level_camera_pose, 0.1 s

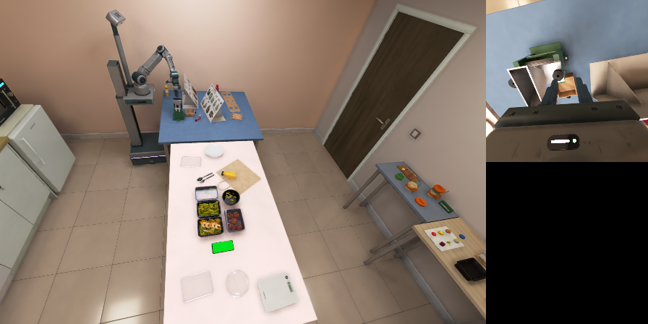R -575 1196 2080, 1 100 1, -12 0 99, 34. Base. Camera 1430, 9 72 69, 99 -13 0
R356799770501600501488500599034 B500500500

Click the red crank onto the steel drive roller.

R358799771502600503472498596034
